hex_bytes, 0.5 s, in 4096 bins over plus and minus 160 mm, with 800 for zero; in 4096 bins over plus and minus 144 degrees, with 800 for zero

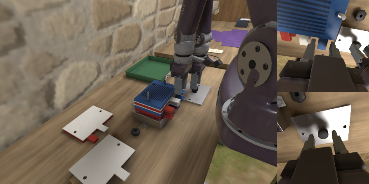R 252 446 715, 1 100 -1, 55 0 84, 50. L 153 394 601, 0 100 -1, 55 1 83, 41. Base. Camera 1324, -3 56 83, 100 6 0

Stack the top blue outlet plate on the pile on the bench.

8008008008008008007777FB7F98387FE8007FD900800800800
